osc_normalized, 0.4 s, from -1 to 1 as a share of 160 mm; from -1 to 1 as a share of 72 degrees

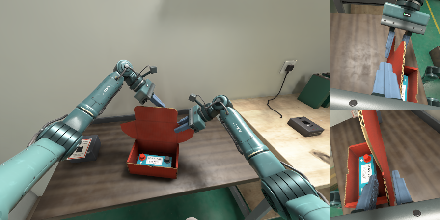R 575 38 190, -3 77 -64, 100 5 1, 26. L 598 112 280, 4 -69 -72, -100 -6 0, 0. Base. Head 10 36. Camera 116 15 616, 80 14 -59, 17 -99 0

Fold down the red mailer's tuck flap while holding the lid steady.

[-0.005, 0.013, -0.011, 0.000, 0.000, 0.000, 1.00, 0.000, 0.000, 0.000, 0.000, 0.000, 0.000, 0.99, 0.000, 0.000, 0.000, 0.000, 0.000]
